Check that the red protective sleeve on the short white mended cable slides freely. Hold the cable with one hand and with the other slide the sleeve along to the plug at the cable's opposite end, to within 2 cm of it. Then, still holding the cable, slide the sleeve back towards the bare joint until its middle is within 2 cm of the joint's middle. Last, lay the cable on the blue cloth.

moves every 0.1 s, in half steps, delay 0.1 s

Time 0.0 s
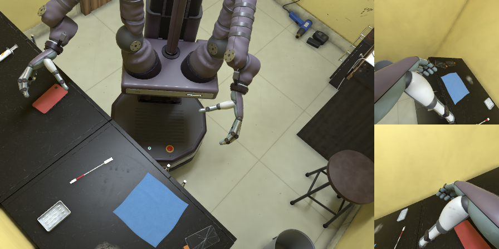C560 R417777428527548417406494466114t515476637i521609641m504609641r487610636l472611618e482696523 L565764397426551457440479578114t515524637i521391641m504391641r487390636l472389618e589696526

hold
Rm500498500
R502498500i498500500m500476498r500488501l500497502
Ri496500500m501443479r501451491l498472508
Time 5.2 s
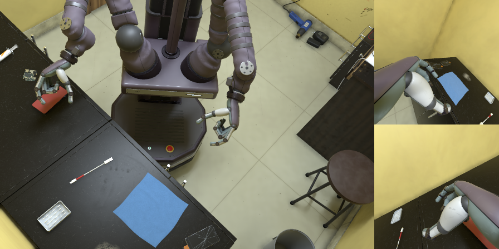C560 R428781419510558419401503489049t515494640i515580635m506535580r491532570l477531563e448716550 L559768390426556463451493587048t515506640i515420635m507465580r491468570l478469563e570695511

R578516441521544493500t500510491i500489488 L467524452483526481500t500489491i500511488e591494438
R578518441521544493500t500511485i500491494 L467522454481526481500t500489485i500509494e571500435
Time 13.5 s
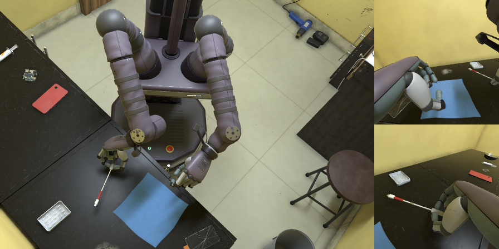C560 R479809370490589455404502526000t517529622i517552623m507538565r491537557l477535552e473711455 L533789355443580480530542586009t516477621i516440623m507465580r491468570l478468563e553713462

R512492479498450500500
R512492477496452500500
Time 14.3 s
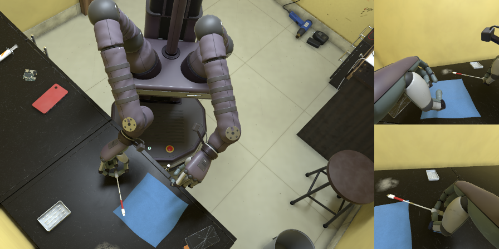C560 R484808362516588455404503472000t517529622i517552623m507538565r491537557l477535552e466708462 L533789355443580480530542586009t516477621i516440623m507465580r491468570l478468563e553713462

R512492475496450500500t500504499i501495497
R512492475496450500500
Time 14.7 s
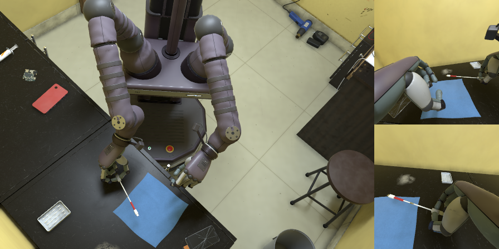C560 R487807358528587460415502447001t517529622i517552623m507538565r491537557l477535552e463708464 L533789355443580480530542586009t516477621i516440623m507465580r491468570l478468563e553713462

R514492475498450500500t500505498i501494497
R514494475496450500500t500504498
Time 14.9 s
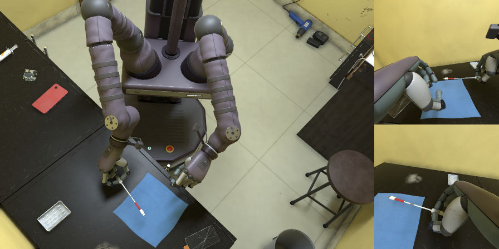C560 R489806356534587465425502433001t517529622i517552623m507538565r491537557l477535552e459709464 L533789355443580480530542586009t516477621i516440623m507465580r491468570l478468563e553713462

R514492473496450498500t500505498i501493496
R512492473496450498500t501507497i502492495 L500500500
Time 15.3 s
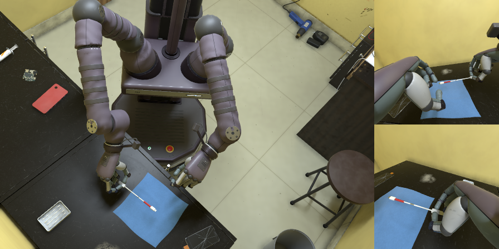C560 R491806352542587473444502417000t517529622i517552623m507538565r491537557l477535552e453712463 L533789355443580480530542586009t516477621i516440623m507465580r491468570l478468563e553713462

R508492478496466498500t500510496i502489494 L462526471
R505492486496476498500 L455532463e460544467
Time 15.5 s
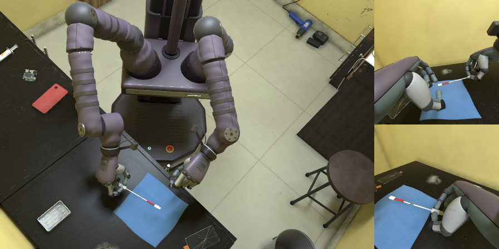C560 R492805350545587478455501411000t517529622i517552623m507538565r491537557l477535552e447716461 L532790354443580480530542586009t516477621i516440623m507465580r491468570l478468563e552714461

R505494492496484498500 L451534460e448554466
R504494496498488500500t500507497i501492495 L449534460
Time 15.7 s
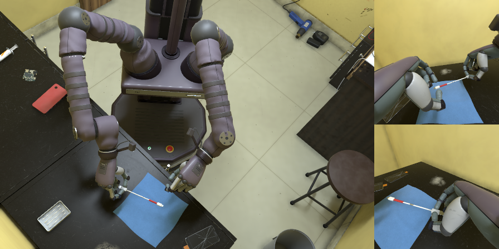C560 R493805349547586481462501408000t517529622i518552623m507538565r491537557l477535552e442720460 L528792351443580480530542586009t516477621i516440623m507465580r491468570l478468563e550717459

Rt500504498i500495497 L456530465
R502496500500496500500 L466524472
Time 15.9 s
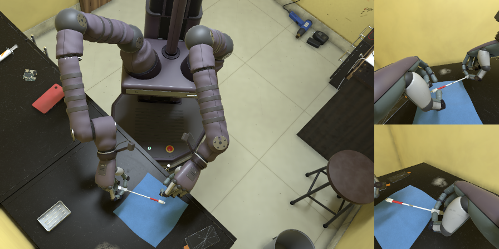C560 R493805348548586482465500406000t517529622i518552623m507538565r491537557l477535552e440722460 L524795348443580480530542586009t516477621i516440623m507465580r491468570l478468563e545722456

L479516482
L489508491
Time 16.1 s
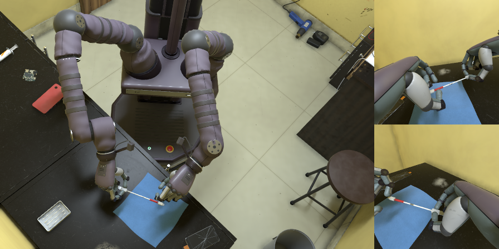C560 R493804348548586483467500406000t517529622i517552623m507538565r491537557l477535552e439723459 L520798345443580481530542586009t516477621i516440623m507465580r491468570l478468563e544725454

hold
L498500500
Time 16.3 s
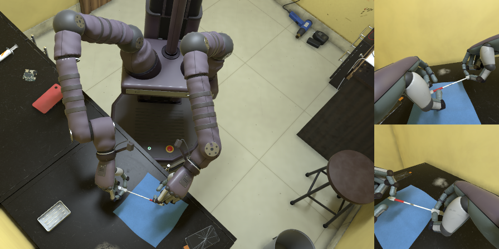C560 R493804348548586483467500406000t517529622i517552623m507538565r491537557l477535552e439723459 L519799344443580480530542586009t516477621i516440623m507465580r491468570l478468563e543726453

hold
hold
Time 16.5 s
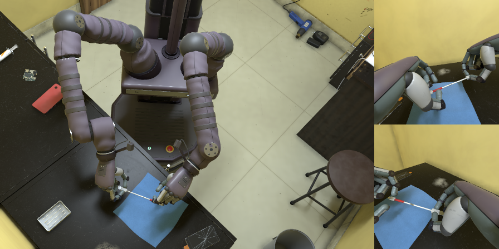C560 R493804348549586483467500406000t517529622i517552623m507538565r491537557l477535552e439723459 L519799343443580480530542586009t516477621i516440623m507465580r491468570l478468563e543726453

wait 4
R504498502
hold
hold
hold
L503512490502498502500
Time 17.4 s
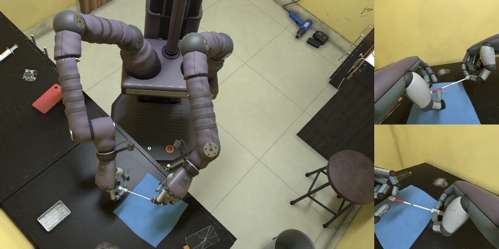C560 R493805348549586483467500406000t517529622i517552623m507538565r491537557l477535552e439723459 L519799343443580480530542586009t516477621i516440623m507465580r491468570l478468563e543726453

L503524480502498504500
L504532476
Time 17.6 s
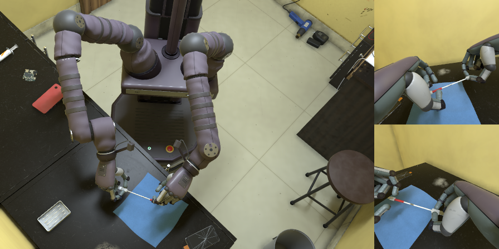C560 R493805348549586483467500406000t517529622i517552623m507538565r491537557l477535552e439723459 L519799343443580480529542586009t516477621i516440623m507465580r491468570l478468563e543726453

L503530480500498502500e492534475
L501522488e487528485
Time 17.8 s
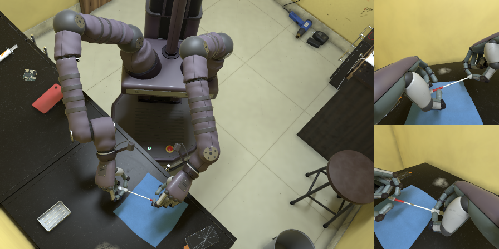C560 R493805348549586483467500406000t517529622i517552623m507538565r491537557l477535552e439723459 L519802341442579480528542586009t516477621i516440623m507465580r491468570l478468563e543729450

L500512494e489520491
Le492512493
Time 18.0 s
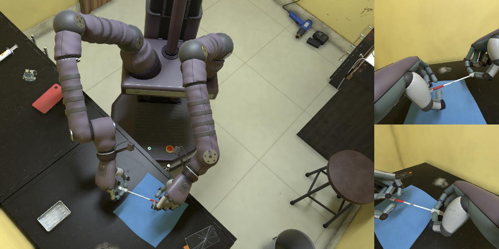C560 R493805348549586483467500406000t517529622i517552623m507538565r491537557l477535552e439723459 L519804339442579480528542586009t516477621i516440623m507465580r491468570l478468563e542731449

L502502500
hold
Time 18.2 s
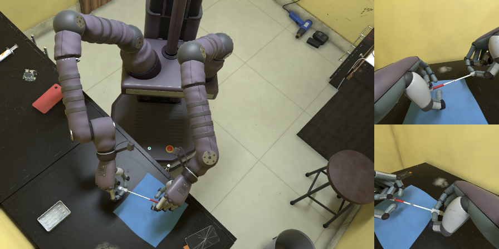C560 R493805348549586483467500406000t517529622i517552623m507538565r491537557l477535552e439723459 L519805339442579480528542586009t516477621i516440623m507465580r491468570l478468563e541732449

hold
hold
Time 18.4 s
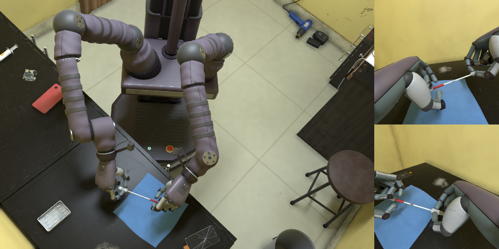C560 R493805348549586483467500406000t517529622i517552623m507538565r491537557l477535552e439723459 L519805339442579480528542586009t516477621i516440623m507465580r491468570l478468563e541732448

hold
Lt501495500i501505500
L500498502
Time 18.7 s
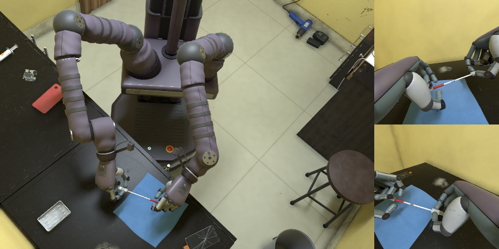C560 R493805348549586483467500406000t517529622i517552623m507538565r491537557l477535552e439723459 L519805339442579480528542586009t516476621i516440623m507465580r491468570l478468563e541732448

Li500505500
L498498504i500505500
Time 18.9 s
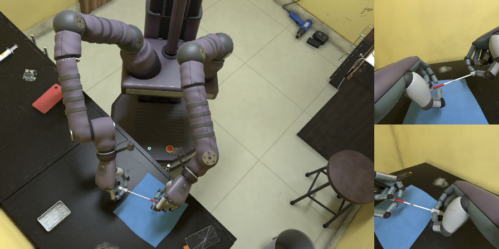C560 R493805348549586483467500406000t517529622i517552623m507538565r491537557l477535552e439723459 L518805339442579480528542586002t517472621i517444623m507465580r491468570l478468563e541732448

Li501505500
L498498504t500498500i501506499
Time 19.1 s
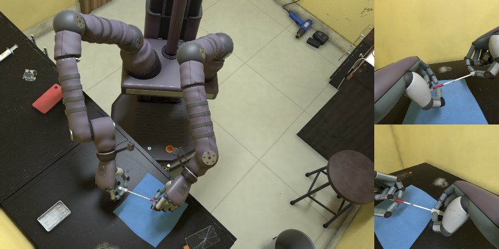C560 R493805348549586483467500406000t517529622i517552623m507538565r491537557l477535552e439723459 L518805339442579480528542586001t517471621i517446623m507465580r491468570l478468563e541732449

Lt500497500i501506499
L498498504t500496500i500505500
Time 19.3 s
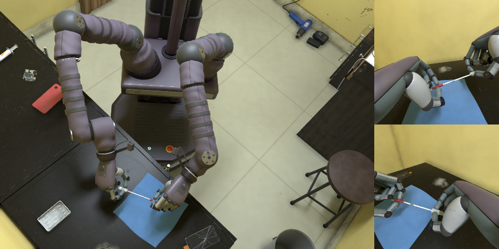C560 R493805348549586483467500406000t517529622i517552623m507538565r491537557l477535552e439723459 L518805339442579480528542586000t517470621i517450623m507465580r491468570l478468563e541732449

Li500504500
L496498504t500497500
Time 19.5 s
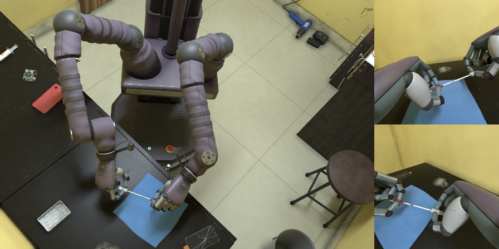C560 R493805348549586483467500406000t517529622i517552623m507538565r491537557l477535552e439723459 L518805339442579480528542586000t517468621i517452623m507465580r491468570l478468563e541732449

L483496507t500499499i501503498m500500499r500500499l500500499
L469496514t500497498i501506496m500500496r500500496l500500497
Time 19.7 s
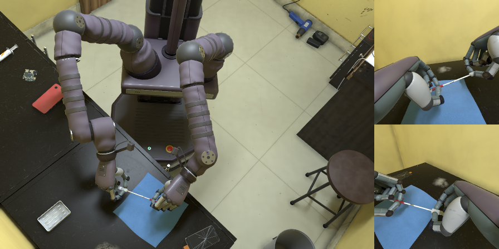C560 R493805348549586483467500406000t517529622i517552623m507538565r491537557l477535552e439723459 L517805339442579480528542586000t517468622i517452624m507465580r491468570l478468563e541732449

L453496519t501494497i502508495
L440498524m500500496r500500496l500500497
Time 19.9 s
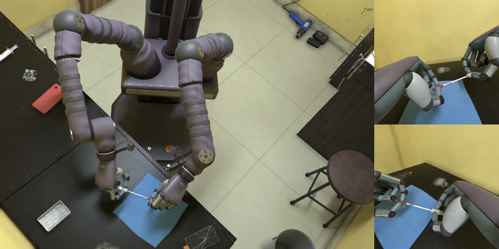C560 R493805348549586483467500406000t516529622i517552623m507538565r491537557l477535552e439723459 L513805341442579480528542586000t517469621i518453623m507465577r491468567l478468561e539732451

L434498523t501491497i502508495m500500496r500499496l500499497
L432496525m500500496l500499497
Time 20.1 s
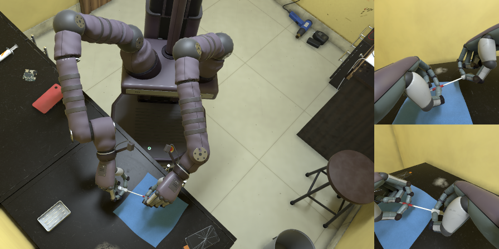C560 R493805348549586483467500406000t516529622i517552623m507538565r491537557l477535552e439723459 L510805342442579480528542586000t518469621i519453623m507465575r491468566l478468560e537732452

L440496522m500500496r500499497l500499497
L453496519m500500496r500499497l500499497
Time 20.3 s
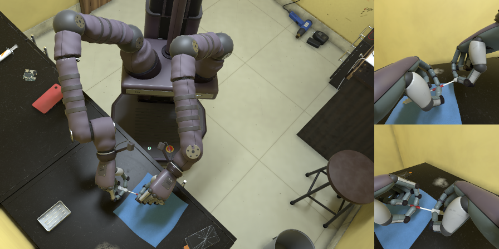C560 R493805348549586483467500406000t516530621i517552623m507538565r491537557l477535552e439723459 L504805344442579480528542586000t517469622i520454622m507465572r491467563l478467557e535732454

L469498514
L483498509i499507497m500499497r500499497l500499497
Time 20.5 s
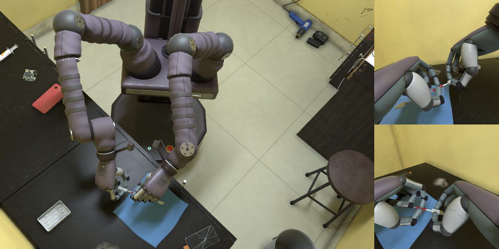C560 R493805348549586483467500406000t516530622i517552623m507538565r491537557l477535552e439723459 L500805345443579480528542586000t517469622i520454622m507465569r491466561l478467555e532732456

L492498505
Lm500499498r500499498l499499498
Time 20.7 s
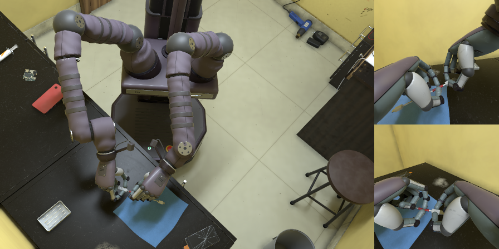C560 R493805348549586483467500406000t516530621i517552623m507538565r491537557l477535552e439723459 L499805345442579480528542586000t517469623i518453622m507464568r491466560l478466554e532732457

Lm500499498r500498498l499499499
hold
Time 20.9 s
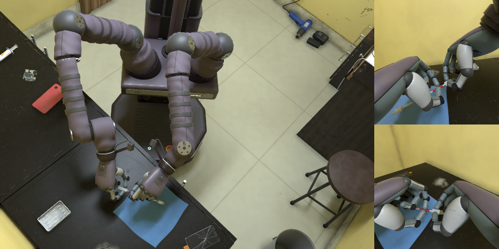C560 R493805348549586483467500406000t516530621i517552623m507538565r491537557l477535552e439723459 L498805346442579480528542586000t517469623i518454623m507463566r491464558l477465552e532732457

hold
L512498501
L524500498
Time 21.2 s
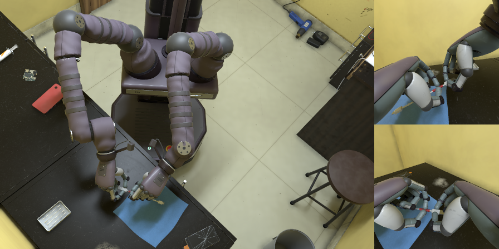C560 R493805348549586483467500406000t516530621i517552623m507538565r491537557l477535552e439723459 L498805346442579480528542586000t517469623i518454623m507463566r491463557l477465552e532732457

L538502495
L545504493
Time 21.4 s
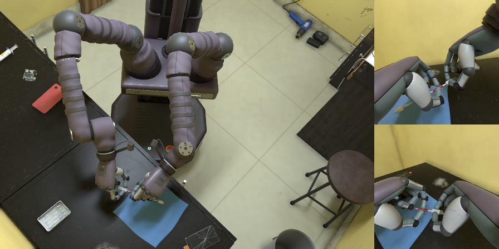C560 R493805348549586483467500406000t516530621i517552623m507538565r491537557l477535552e439723459 L500805345443579480528542586000t517469623i518454623m507463566r491463557l477465552e532732457

L541504493
L534502494
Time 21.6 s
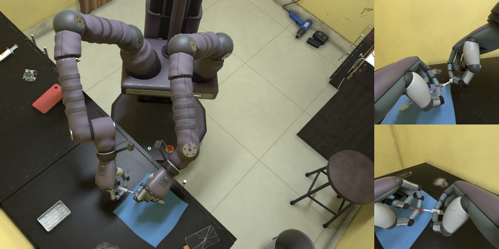C560 R493805348549586483467500406000t516530621i517552623m507538565r491537557l477535552e439723459 L504806344442579480528542586000t517469623i518454623m507463566r491463557l477465552e533732455

L522500498
L516498499
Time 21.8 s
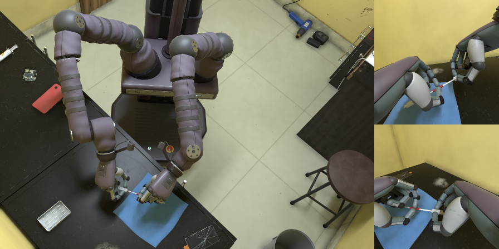C560 R493805348549586483467500406000t516530621i517552623m507538565r491537557l477535552e439723459 L506806344442579480528542586000t517469623i518454623m507463566r491463557l477465552e535732454

hold
L506498500
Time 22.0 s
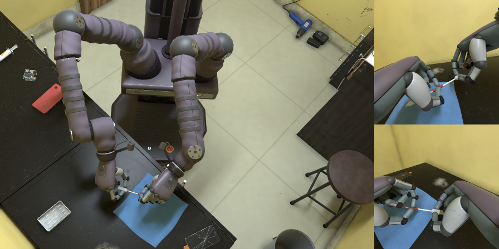C560 R493805348549586483467500406000t516530621i517552623m507538565r491537557l477535552e439723459 L507806344442579480528542586000t517469623i518454623m507463566r491463557l477465552e535732454

hold
hold
hold
